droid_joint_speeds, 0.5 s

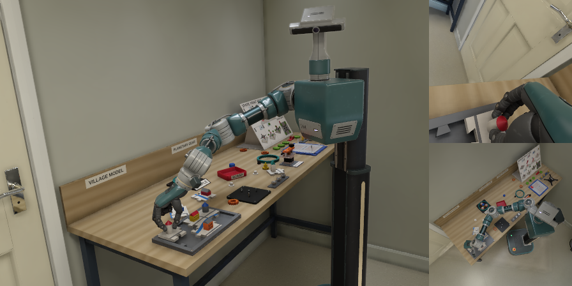R joints 70 8 -81 68 32 -77 76, 672 65 50, 2 -1 -100, 98 -20 2, 15, tips 15 32 124, 24 61 125, 6 63 125, -10 42 56, -22 41 51. Torso joints 698. Base. Camera 876 1110 582, -33 -91 -25, -93 35 -7

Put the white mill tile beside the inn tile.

[-0.01, 0.00, 0.00, -0.01, -0.01, 0.01, 0.00, 1.00, -0.004, -0.002, 0.001, -0.001, -0.002, 0.001, 0.000, 0.000, 0.000, 0.000, 0.000, 0.000, 0.000, 0.000, 0.000, 0.000, 0.000, 0.000, 0.000]
